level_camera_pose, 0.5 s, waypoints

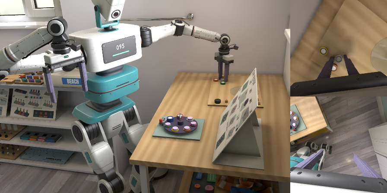R -324 444 1108, 0 100 0, -72 0 -69, 128. L 454 723 1888, 0 100 0, 46 0 -89, 44. Base. Camera 748, -3 40 92, 100 7 0
R419611527500600500428500431128 L614681722500600500546500411044 B500500500

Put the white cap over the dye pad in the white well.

L614680722500600500546500411023
